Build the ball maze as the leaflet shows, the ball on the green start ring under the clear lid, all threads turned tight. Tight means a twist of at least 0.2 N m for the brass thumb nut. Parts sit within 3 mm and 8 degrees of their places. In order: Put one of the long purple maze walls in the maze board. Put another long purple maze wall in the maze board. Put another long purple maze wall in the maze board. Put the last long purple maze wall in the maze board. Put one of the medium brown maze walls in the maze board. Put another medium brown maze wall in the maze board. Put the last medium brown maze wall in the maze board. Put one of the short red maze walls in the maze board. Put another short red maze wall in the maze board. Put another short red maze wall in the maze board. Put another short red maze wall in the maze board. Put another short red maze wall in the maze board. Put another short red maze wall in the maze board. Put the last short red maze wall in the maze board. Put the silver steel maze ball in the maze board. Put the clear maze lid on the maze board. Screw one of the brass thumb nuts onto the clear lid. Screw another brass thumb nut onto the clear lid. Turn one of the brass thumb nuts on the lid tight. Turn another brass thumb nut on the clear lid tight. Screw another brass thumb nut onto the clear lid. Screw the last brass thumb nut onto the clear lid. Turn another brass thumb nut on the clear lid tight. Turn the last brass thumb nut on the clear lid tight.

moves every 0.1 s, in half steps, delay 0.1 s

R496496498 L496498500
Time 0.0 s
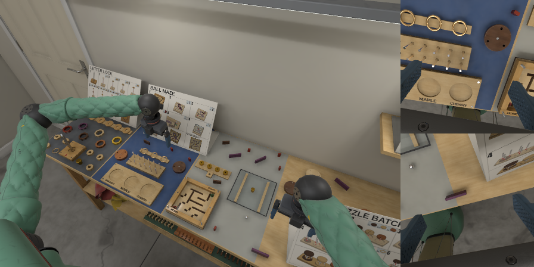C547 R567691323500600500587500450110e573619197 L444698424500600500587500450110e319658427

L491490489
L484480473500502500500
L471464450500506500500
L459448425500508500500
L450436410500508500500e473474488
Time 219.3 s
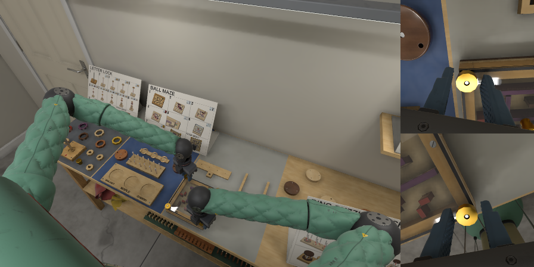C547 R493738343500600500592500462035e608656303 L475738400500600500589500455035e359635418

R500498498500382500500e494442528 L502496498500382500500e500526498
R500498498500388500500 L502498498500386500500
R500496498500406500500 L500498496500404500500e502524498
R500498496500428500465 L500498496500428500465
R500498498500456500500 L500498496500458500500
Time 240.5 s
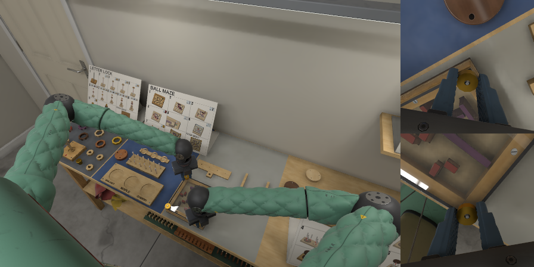C547 R493739344500600500599500516024e607648307 L475739400500600500599500514024e358638417

R500498498500618500500 L500496498500616500500
R500498498500616500500 L502496498502612500500
R500498498500614500500 L502496498500612500500e518484505
R500498498500616500500 L502496498500614500500
R500498498502614500500 L502496498500612500500e520480505
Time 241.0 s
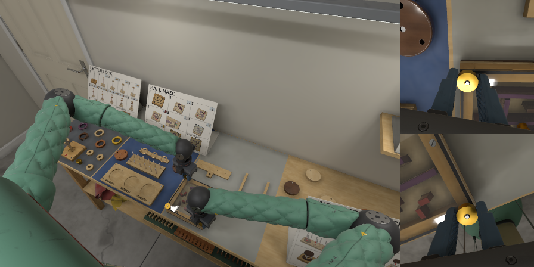C547 R493739344500600500555500416024e608661300 L475739400500600500555500417024e361633418

R500498498502616500500 L502496498500614498500
R500498498500618500500e498550476 L502496498500614498500e518482503
R500498498500618500500 L502496498500616498500
R500498498500618500500e497528486 L502496498500614500500e520482503
R500498498500618500500e492554473 L502496498500614500500
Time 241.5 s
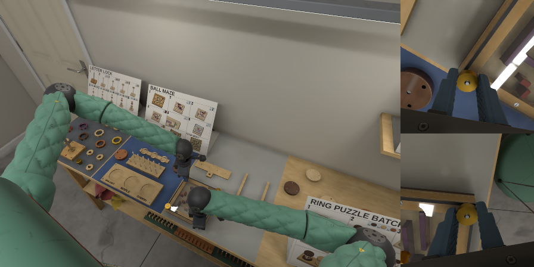C547 R493739344500600500465500406024e608673294 L475739400500600500467500406024e363628419

R500498498500616500500 L502496498500614500500
R500498498500618500500 L502496498500616500500e522482503
R500498498500616500500 L502496498500612500500
R500498498502616500500 L502496498500614500500e520484503
R500498498502618500500 L502496498500616500500
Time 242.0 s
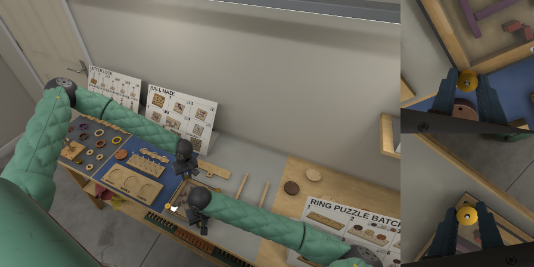C547 R493739343500600500401500484024e604690286 L475739400500600500402499479024e367622419

R500498498500614500500 L502496498500612498500e516482503
R500498498500616500500 L500496498500612498500
R500498498500616500500 L500496496500614500500
R500498496500618500500e476562476 L500496496502614500500e520488503
R500498496500612500500 L500496496500608500500
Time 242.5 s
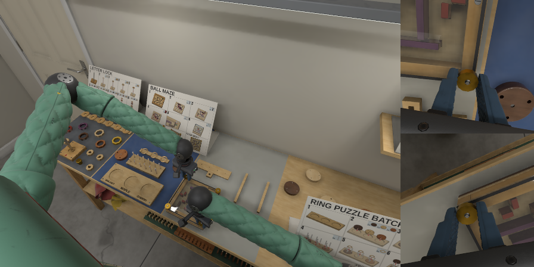C547 R493739344500600500444500583025e598704279 L475739400500600500437500578025e369617420

R500498496500572500500 L500496496500570500500
L500496498500530500500
hold
hold
R498500498500502498510 L500496498500500500510
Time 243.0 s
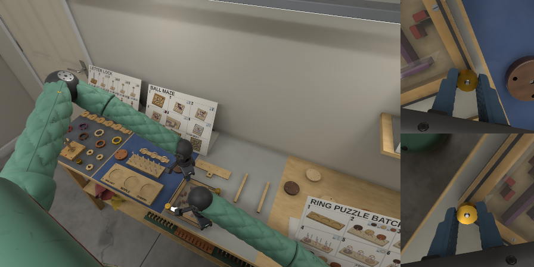C547 R493739344500600500462500593024e596709277 L475739400500600500456500590024e370616420

hold
R498500496500502500500
R500498496
R500494498 L500494496
R500480498e513472517 L500480496e496512500
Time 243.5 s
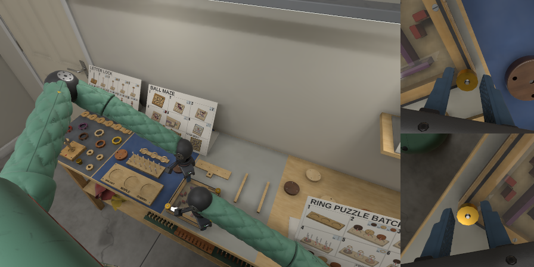C547 R493739343500600500463500593034e596709277 L475739400500600500456500590034e370616419

R500462498e522450530 L500462496e482518499
R500436498e520448535 L500436498e476498496
R498414498e512458537 L498414498
R500400498 L500398498
R500398498 L502396496
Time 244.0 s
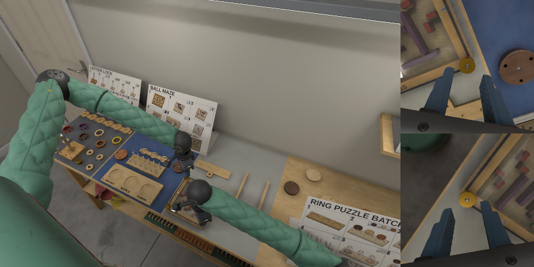C547 R493719344500600500463500593034e599698286 L475719400500600500456500590034e362611418

R500410496e519432545 L500410496
R500420496e531402548 L502420498
R502440498e530410536 L500442498
R502462498e519442519 L500462496
Re510472505 L500482496
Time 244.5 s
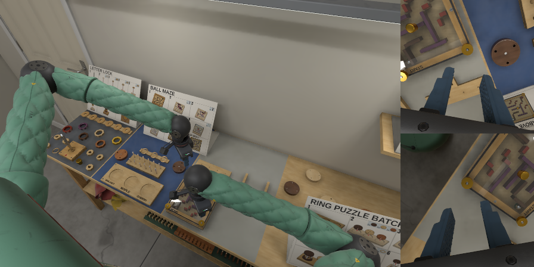C547 R493704344500600500463500593034e604680296 L475705400500600500456500590034e358603415

R500492496
hold
hold
hold
R500498498
